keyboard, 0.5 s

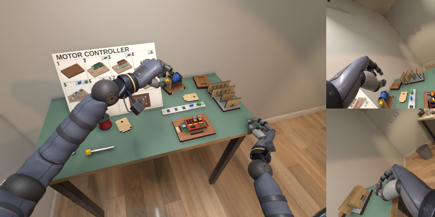R 391 521 435, -21 6 98, 97 -8 22, 7, tips 16 31 124, 16 61 125, 7 45 63, -10 42 56, -22 41 51. L 21 317 452, 58 65 50, -49 76 -42, 5, tips 15 -32 124, 15 -62 126, 6 -44 74, -10 -40 66, -21 -39 60. Base. Head -14 46. Camera 559, 0 71 70, 100 0 0

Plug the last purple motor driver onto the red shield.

R> a1 f19 i1 e1 j4 x7 thumb -1 0 1
